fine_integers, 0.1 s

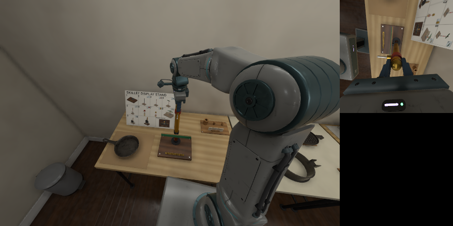R 456 223 373, 0 -1 -100, 96 29 0, 29. Base. Camera 2 168 792, 68 15 -71, 22 -98 0
45574,22270,37332,18670,25174,-56,2895,0,0,0

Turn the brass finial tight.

45578,22252,37248,24394,19709,106,0,14,6,0
